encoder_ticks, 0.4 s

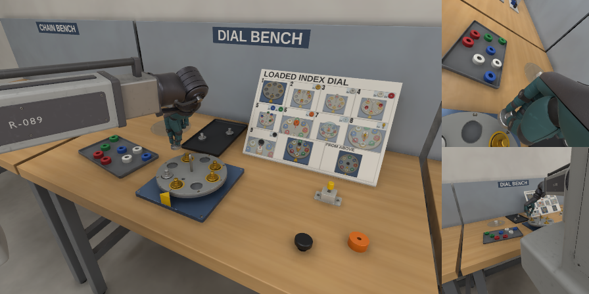R joints 22 87 61 37 -83 -87, 591 -95 106, 1 0 -100, 47 88 1, 0, tips 14 43 121, 24 61 123, 6 53 121, -8 28 65, -17 31 57. Torso joints 618. Base. Camera 41 -588 494, 74 45 -50, 50 -86 -3
2296,3034,61,2472,1099,1053,0,14,43,121,24,61,123,6,53,121,-8,28,65,-17,31,57,618,0,0,2048

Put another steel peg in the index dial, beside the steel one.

2332,2999,32,2471,1100,1005,0,17,53,117,22,51,120,6,53,121,-8,29,64,-16,30,58,618,0,0,2048
